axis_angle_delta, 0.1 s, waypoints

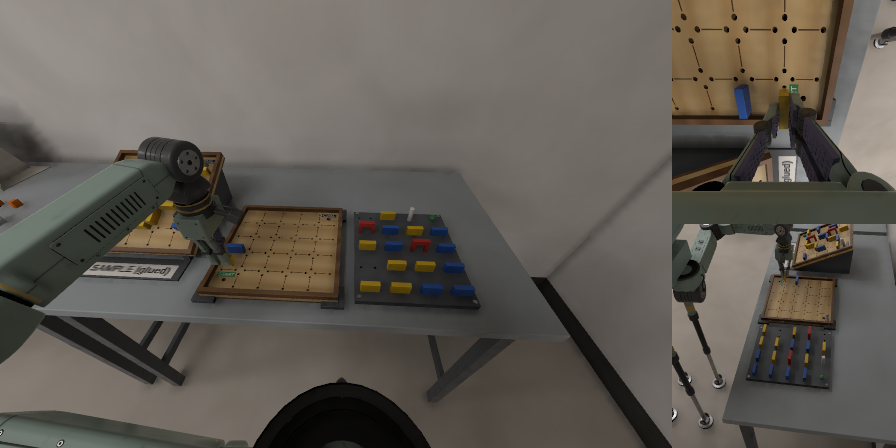R 586 298 70, 0 0 -100, -100 0 0, 11. Base. Camera 239 4 495, 74 4 -67, 6 -100 0

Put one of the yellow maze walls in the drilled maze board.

position: 0.0 0.0 -2.0; rotation: 0.25 0.20 -0.95 0.7; gripper: 0.0
base: 0.0 0.1 0.0
